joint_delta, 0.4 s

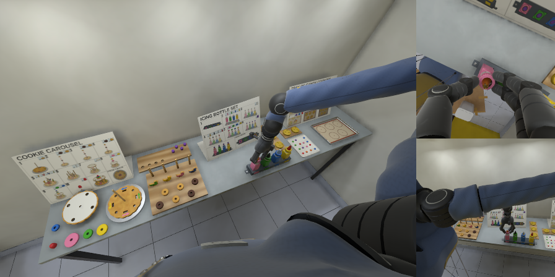R joints 101 64 -133 123 -58 -13 -157, 536 -410 127, 0 1 -100, 50 -87 -1, 25, tips 0 -24 177, 15 23 178, -15 24 179. Torso joints 875. Base. Head -15 50. Camera 137 -20 886, 61 -16 -77, -26 -97 0

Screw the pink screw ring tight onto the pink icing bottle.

R470507532497488492496485t500508498i500495498m500492498 T507 B500500500 E501500
